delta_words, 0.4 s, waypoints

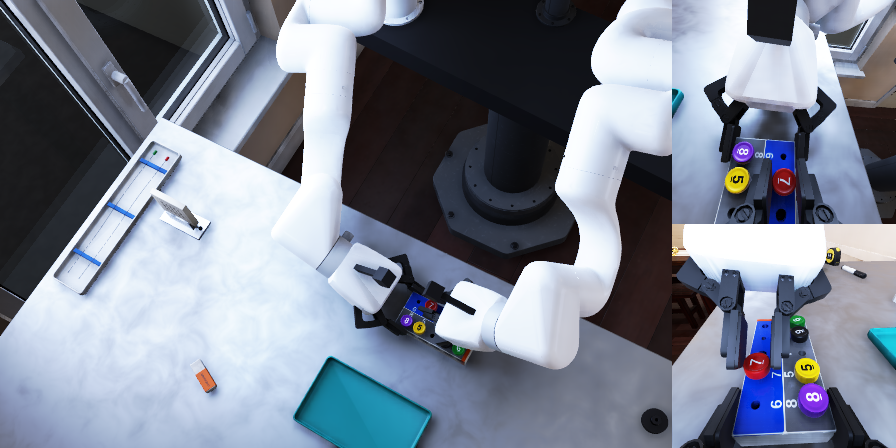R -50 1281 396, 76 39 -51, -55 0 -83, 70. L 1 1241 388, -63 64 44, 49 -11 87, 21. Camera 1307, -13 91 40, 99 14 0

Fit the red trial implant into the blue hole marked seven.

R right 0 tipaway 0 close 10 L down 9 close 21
